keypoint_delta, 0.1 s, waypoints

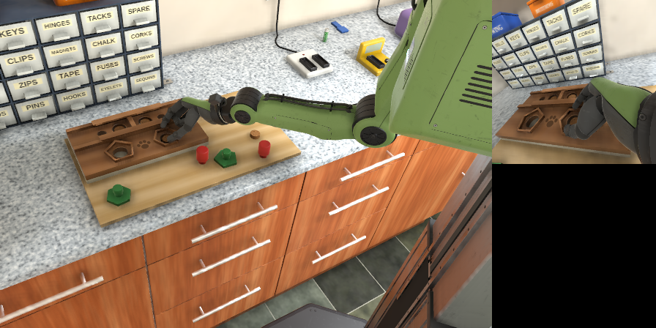R -134 751 837, -69 64 -32, -42 0 91, 23, tips 15 20 124, 15 74 125, 6 43 73, -10 40 65. Base. Camera 1722, 6 71 70, 100 -8 0

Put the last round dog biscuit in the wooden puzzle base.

R526480514502499495497499502t500499500i500501500m500500501r500500500 B500500500
